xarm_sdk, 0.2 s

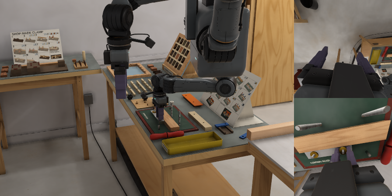R 215 -357 47, -1 0 -100, -27 96 0, 24. L 371 466 513, 0 0 -100, 0 -100 0, 94. Base. Camera 314 1497 883, -2 -93 -36, -100 3 -2
right.set_servo_cartesian([215.3, -357.3, 47.4, -180.0, -0.4, -164.3])
right.set_gripper_position(220)
left.set_servo_cartesian([371.0, 465.9, 513.1, -180.0, 0.0, 0.0])
left.set_gripper_position(850)
base.move(0.0, 0.0, 0.0)

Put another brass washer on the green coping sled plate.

right.set_servo_cartesian([214.5, -357.7, 47.2, -180.0, -0.5, -164.4])
right.set_gripper_position(347)
left.set_servo_cartesian([370.8, 465.9, 513.0, -180.0, 0.0, 0.0])
base.move(-0.1, 0.0, 0.0)
